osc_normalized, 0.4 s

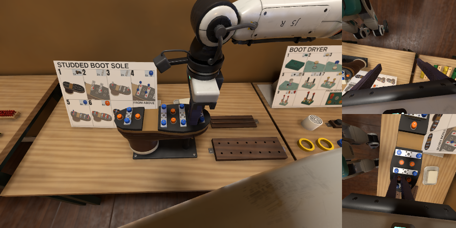R 361 -163 963, 1 0 -100, 96 -28 1, 13. L 364 381 1089, 0 0 -100, 0 100 0, 128. Base. Head -18 52. Camera 140 -23 1306, 59 -19 -79, -31 -95 0

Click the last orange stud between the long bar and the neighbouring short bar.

[0.002, 0.000, -0.035, 0.000, 0.000, 0.000, 0.99, 0.000, 0.000, 0.000, 0.000, 0.000, 0.000, -1.00, 0.000, 0.000, 0.000, 0.000, 0.000]
